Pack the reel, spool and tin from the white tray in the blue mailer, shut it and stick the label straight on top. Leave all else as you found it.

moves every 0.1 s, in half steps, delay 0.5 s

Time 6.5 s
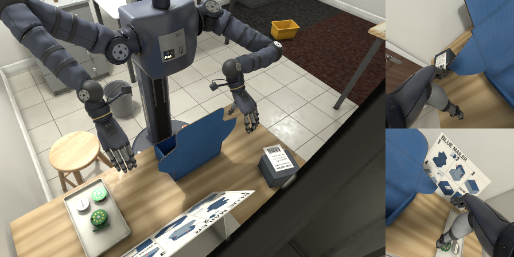C550 R447670363500600500559500419096t515488623i521606624m504606625r487607622l472604602e377576420 L552690417500600500441500581096t515512623i521394624m504394625r487393622l472396602e594657494

hold
R500496500 L500496500
R500486500e500486500 L500486500e500486500
R500470500e498472498 L500472500e500470500
R500458500e500458500 L500458500e500458500
R500450502e503450507 L500450502e500454498
R500450500e503450507 L500448500e500456498
R500452500e501454504 L500452500e500456498
R500456500e502456502 L500456500e500458500
R500458500e500458500 L500458500e500458500
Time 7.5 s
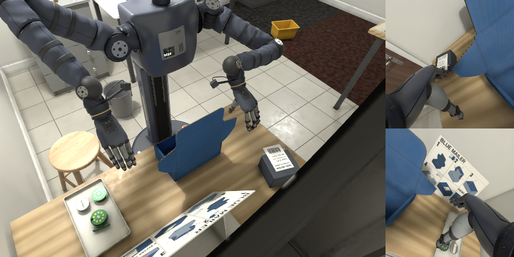C550 R447664363500600500559500419096t515488623i521606624m504606625r487607622l472604602e378571420 L552684417500600500441500581096t515512623i521394624m504394625r487393622l472396602e594652494

R500460500e500460498 L500460500e500460500
R500460500e498460498 L500462500e500460500
R500458500e500458500 L500460500e500458500
R500460500e500458500 L500458500e500458500
R500460500e500460500 L500460502e500460500
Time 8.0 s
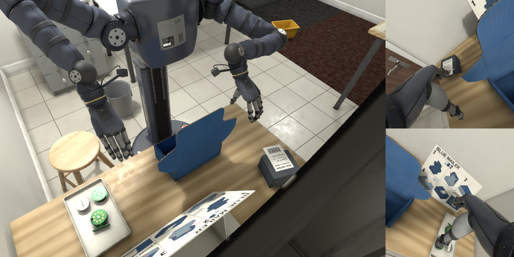C550 R447652363500600500559500419096t515488623i521606624m504606625r487607622l472604602e378560421 L552673417500600500441500581096t515512623i521394624m504394625r487393622l472396602e594642494

R500462502e498462500 L500462502e500462500
R500466500e497466495 L500468500e500464502
R500480500e493478491 L500478500e499472504
hold
hold
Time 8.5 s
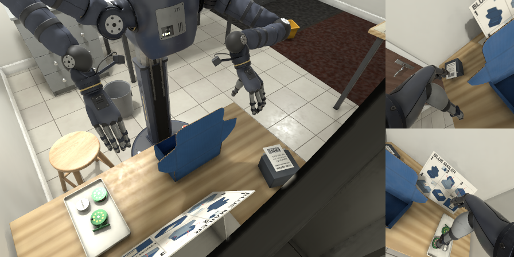C550 R447641363500600500559500419096t515488623i521606624m504606625r487607622l472604602e378547421 L552661417500600500441500581096t515512623i521394624m504394625r487393622l472396602e594629494

hold
hold
hold
B497500500
B486500500
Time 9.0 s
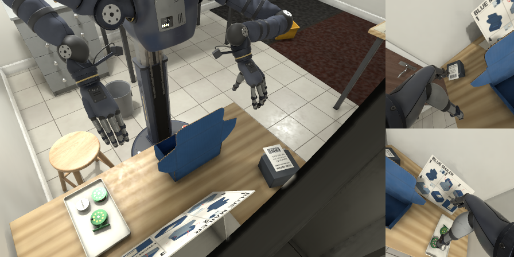C550 R447636363500600500559500419096t515488623i521606624m504606625r487607622l472604602e377543420 L552656417500600500441500581096t515512623i521394624m504394625r487393622l472396602e594623494

B471500500
B459500500
B457500500
R495494509 B465500500
B480500500
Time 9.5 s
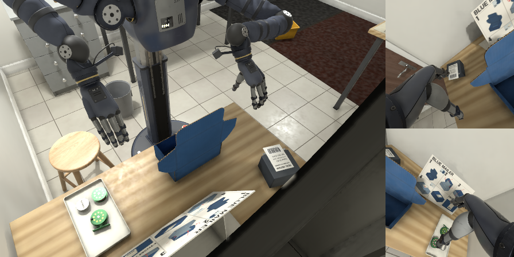C550 R446636364500600501559501419096t515488623i521606624m504606625r487607622l472604602e376542422 L551657418500600500441499581096t515512623i521394624m504394625r487393622l472396602e592623496

hold
hold
hold
hold
hold
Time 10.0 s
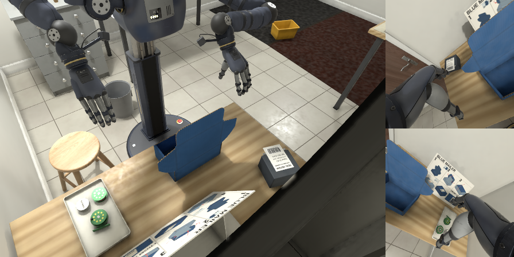C550 R433635382501600499559499419096t515488623i521606624m504606625r487607622l472604602e365542436 L539655436501600499441501581096t515512623i521394624m504394625r487393622l472396602e582623511

hold
hold
hold
hold
hold
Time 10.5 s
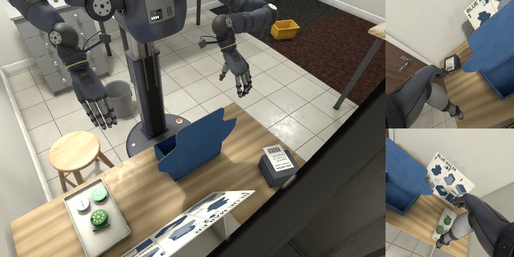C550 R435636380500600500559500419096t515488623i521606624m504606625r487607622l472604602e366542436 L540656434500600500441500581096t515512623i521394624m504394625r487393622l472396602e582623511

hold
Ri501500500r500487501l500497502
Ri502500500m501500500r500460494l502476507
Ri502500500m502500500r502440468l506444494
Rm502500500r503452451l507441464
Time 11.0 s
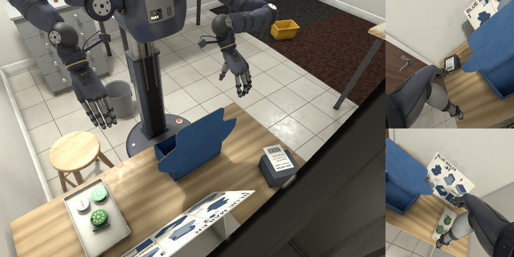C550 R435636380500600500559500419096t515488623i521606624m504606625r487607622l472604602e366542436 L540656434500600500441500581096t515512623i521394624m504394625r487393622l472396602e582623511

Rr502479456l504465454
Rr501496477l501494469
Rl500501487
Rl500501496
Rr500500498
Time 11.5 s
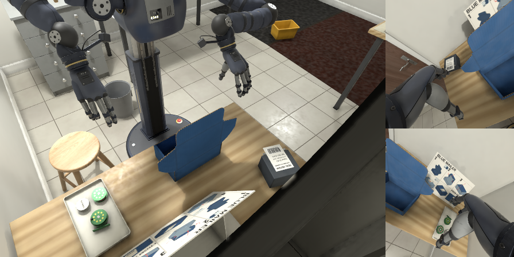C550 R435636380500600500559500419096t515488623i523605624m506606625r489544590l478546594e365542436 L540656434500600500441500581096t515512623i521394624m504394625r487393622l472396602e582623511

Rl501500499 Li501500500r500513502l500503502
Li502500500m501500500r500540494l502524507
Li502500500m502500500r502560468l506556494
Lr503549450l507559464
Lr502522455l504535454
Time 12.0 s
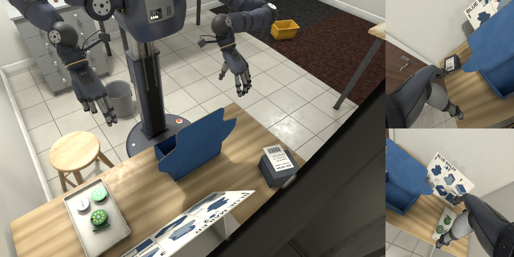C550 R435636380500600500559500419096t515488623i523606624m506606625r490540567l478539561e365542436 L540656434500600500441500581096t515512623i521394624m504394625r487393622l472396602e582623511

Lr501504477l501506469
Ll500499487
Lr500500498
Re486516498 Lr500499499l501500498
Re466538497
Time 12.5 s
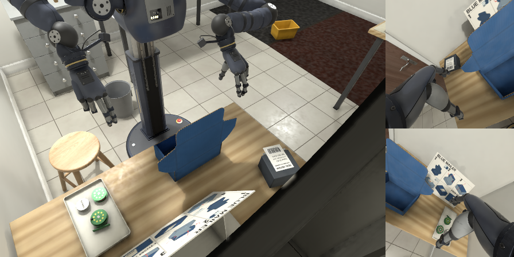C550 R435636380500600500559500419096t515488623i523606624m506606625r490540566l479539560e365542436 L540656434500600500441500581096t515512623i523394624m506394625r490461574l479462573e582623511

Re458552496 Ll500500499
Re458556494
R498502498t500504501i500493501m500496500e463558492 L502500502t500496501i500507501m500504500
R499512492500508500500t500512501i500487501m500488500e472556486 L508504511498506500500t500488501i500515501m500512500
R497524483500516500500t500508501i500493500m500488500e485548477 L519508523496514499500i501514500m500512500
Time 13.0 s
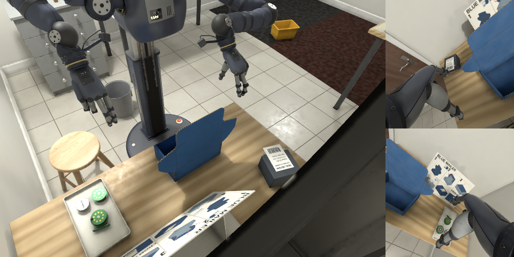C550 R435636380500600500559500419096t515488623i523606624m506606625r490540566l479539560e362546436 L540656434500600500441500581096t515512623i523394624m506394625r490460567l479461560e582623511

R493544469500530500500t500506500i501496500m500495500 L538514544494526499500t500487500i501511500m500512500
R489562454500542502500t500501500 L551522562492536499500t500488500i500512500m500512500
R486574443500550502500t500510501i500494501m500496500r500501499l500500499 L561528576490544498500t500487500i500513500m500512500
R485580437498554500500t500503500i500498500m500497500r500501500l500500499 L566530581490548498500t500487500i500512500m500512500
R481582438498554500500t500508500i500497500m500496500 L564528581490548498500t500489500i500506500m500512500
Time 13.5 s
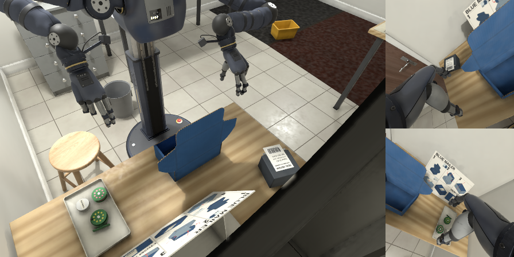C550 R434638378501600500554500416083t515497624i523594625m506596625r490540566l479539560e354561433 L542657436500600499445501584080t515502624i523409625m506404625r490460566l479461559e584623516

R479580442498552500500t500498500i500502500m501500500r500500501l500500501e517708484 L561526576490546498500t500490500i500505500m500510500
R480576444500552502500t500497500m500501500e536676491 L556524569490540498500t500498500i500504500m500505500
R488572446500550502500m500501500 L553522563490536498500t500497500m500503500
R490574444500548502500 L546520554492532499500t500496499i500502499m500503499r500500499
R487582439498552502500 L537514538494524499500t500499500i500501500m500501500
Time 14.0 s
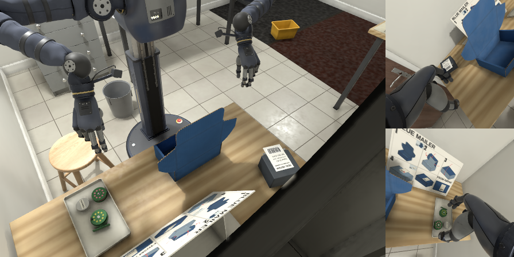C550 R431655365500600500517500402073t515504625i524591626m506592625r490541565l479539559e354583421 L556663453500600492478508597046t515485624i524425625m506421625r490460566l479461559e588617548

R483586437498556502500 L523508524496514499500t500496500i500502500m500502500
R482588434498558502500 L510504512t500500501i500499500m500499500
R484584435498556502500 L502502502500502500500i500499500
R487578441500552500500 Lt500501500
R487566451500544500500
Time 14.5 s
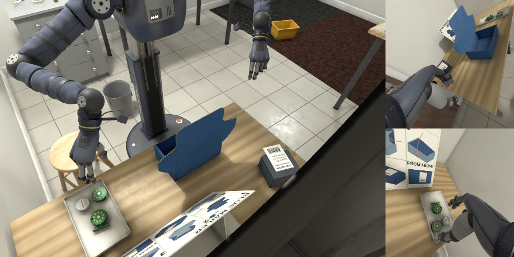C550 R426678348501600501466501406076t515502625i524593626m506592625r490540566l479539560e367630417 L570669470498599483513517598031t515477624i524430625m506430625r490460566l479461559e582602577

R489546464498530502500
R493526479498518502500
R496510489
hold
R500500500
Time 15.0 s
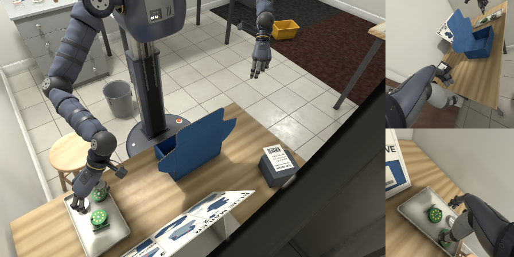C550 R422699332501600501426501433076t515502625i524593626m506592625r490540566l479539560e389645412 L572670471497598483516518597031t515476625i524430625m506430625r490460566l479461559e581601578

hold
R500504500500502500500
R500512498
R503524494
R503536494
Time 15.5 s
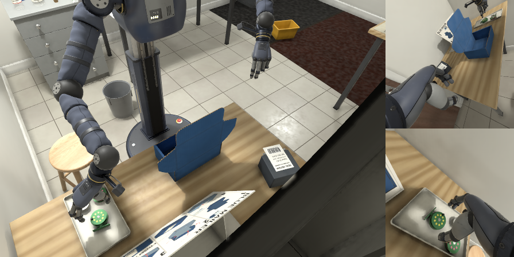C550 R421703329500600500421500439076t515502625i524593626m506592625r490540566l479539560e394646411 L571669471497598483516518597031t515476624i524430625m506430625r490460566l479461559e581601578

R501544494
R501544496
R501538496t500505500i500495500m500493500
R500526498t500510500i500490500m500488500
R500514500t500510500i500490500m500488500
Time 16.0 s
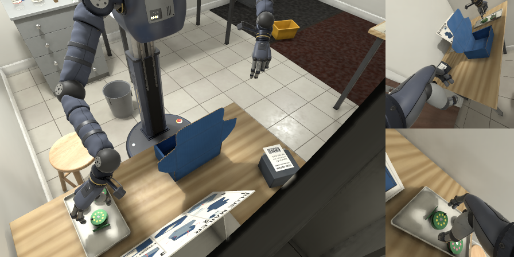C550 R422707329500600500420500439076t515502625i524593626m506592625r490540566l479539560e396647411 L571669471497598483516518597031t515476624i524430625m506430625r490460566l479461559e581601578

R500506502t500510500i500490500m500488500
Rt500509500i500489500m500501500
Rt500502499i500500499m500498499l500500499
Rt500509499i499499499m500495498r500500497l500500497
R500502500t501515498i499496499m500490498l501500497 L500500500
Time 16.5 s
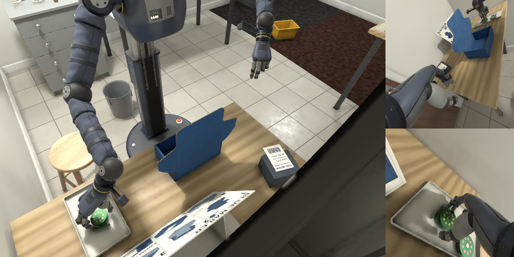C550 R422716328500600500420500439061t515508625i524585626m506583625r490540566l479539560e401649411 L572669471497598483516518597031t515476624i524430625m506430625r490460566l479461559e581601578

Ri499494499r500500497
Rt501518498i499491499m500488498r500500497l501501497
R500498500r500500497
R500488500t500518498r500500497l500500498
R500476500t499511499i500497500m500493499r500500497l500500498e484490496
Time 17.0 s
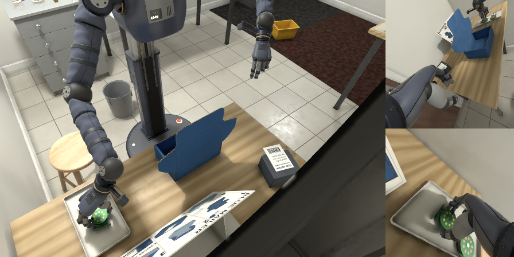C550 R422717328500600500420500439052t515512624i524580625m506580625r490540564l479539558e401649411 L572669471497598483516518597031t515476624i524430625m506430625r490460566l479461559e581601578

R500460498
R498452500t500512499i500496500m499492499r500501498l500501499
R500458502t501515498i500493500m499489498l500501499
R500472500t501517497i500492499m500488497r499501499
R500488500t501519497i499492499m500487497r499501499l500501499
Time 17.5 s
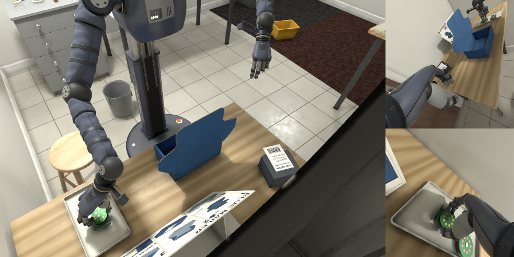C550 R422714328500600500420500439047t515515624i523577625m507578625r490540559l479540554e400648411 L572670471497598483516518597031t515476624i524430625m506430625r490460566l479461559e581601578

hold
hold
R500500500t501515497i500492499m500492498r500501499l500500499
Rt499487502i501507501m501510502r500498509l501498508
R500500500500502500500t499476503i501517501m501520503
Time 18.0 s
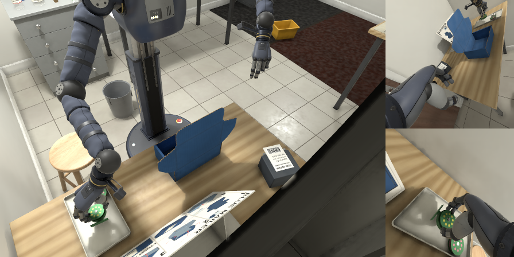C550 R422706328500600500420500439046t515515625i524575625m506577626r490541558l478541552e397646410 L572669471497598483516518597031t515476624i524430625m506430625r490460566l479461559e581601578

R500500502500504500500t499470502i500524501m500524502r500499507
R500500502500508500500m500517500
R499500504500512500500
R499500504500514500500
R499500506500516500500
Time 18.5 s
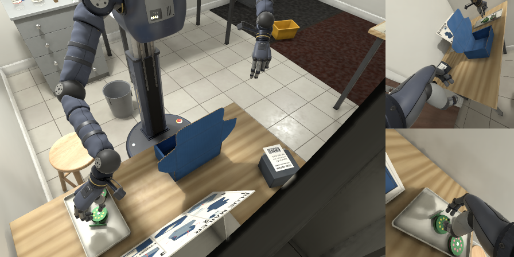C550 R422706328500600500420500440040t515521624i524576626m507576625r490540564l479539558e397646410 L572669471497598483516518597031t515476624i524430625m506430625r490460566l479461559e581601578

R499498504500516500500
R499498504500516500500
R499500506500516500500
R499502506500516500500
R499500504500514500500
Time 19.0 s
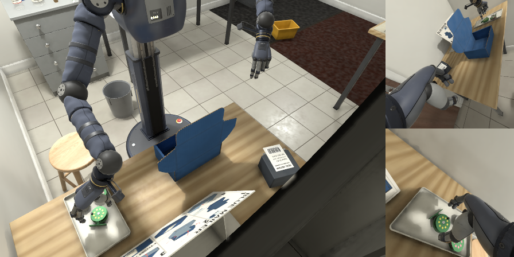C550 R422706329500600500414500449076t515501624i523592626m507592625r490540566l479539560e399647410 L572669471497598483516518597031t515476624i524430625m506430625r490460566l479461559e581601578

R497498504500512502500
R497500504500510500500
R500500502500506500500
hold
hold
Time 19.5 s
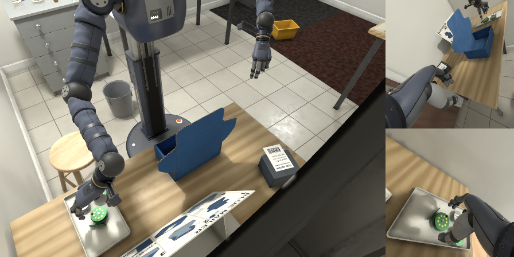C550 R421706330500600500408500462076t515501624i523592626m507592625r490540566l479539560e403647409 L572669471497598483516518597031t515476624i524430625m506430625r490460566l479461559e581601578

hold
R500508500
R500518500
R500528500
R498534500
R498536500
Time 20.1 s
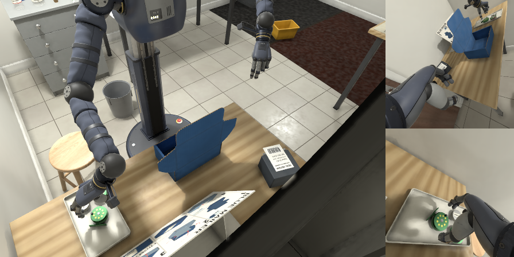C550 R421705331500600500406500466076t515501624i523592626m507592625r490540566l479539560e404647409 L572669471497598483516518597031t515476624i524430625m506430625r490460566l479461559e581601578

R500534500t500505500i500498500m500496500
R500524500t500513500i500490500m500488500
R500516500i500490500m500488500
Rt500511500i500490500m500488500
Rt500505500i500489499m500496500
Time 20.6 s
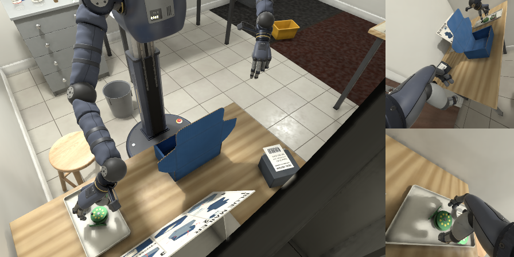C550 R421713331500600500406500466076t515501624i523592626m507592625r490540566l479539560e407648409 L572669471497598483516518597031t515476624i524430625m506430625r490460566l479461559e581601578

Rt500502500i500500499m500499500
Rt501510499i500499500m500496499r500500498l500500498
Rt501517498i499497500m500493498r500500497
Rt501517498i499494500m500492498r500500497l501500497
Rt501518497i499491499m500489498r500500497
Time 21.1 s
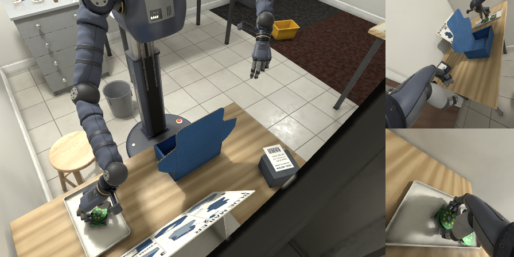C550 R421717331500600500406500466054t515512625i523581626m506581626r490540566l479539560e409649409 L572669471497598483516518597031t515476624i524430625m506430625r490460566l479461559e581601578

Rr500500497l501500498
Rr500500497l500500498
Rt500511499i500496500m500493499r500500497l500500498
Rt500508500i500498500m500496500r500501498l500500498
hold
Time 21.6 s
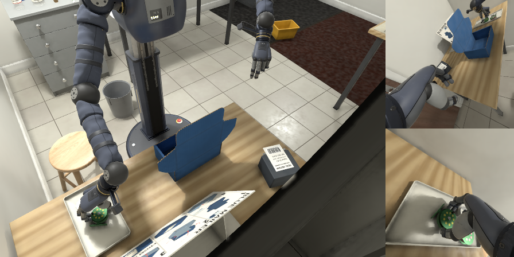C550 R421716331500600500406500466051t515514624i523580626m507581625r490540562l479540557e409649409 L572669471497598483516518597031t515476624i524430625m506430625r490460566l479461559e581601578

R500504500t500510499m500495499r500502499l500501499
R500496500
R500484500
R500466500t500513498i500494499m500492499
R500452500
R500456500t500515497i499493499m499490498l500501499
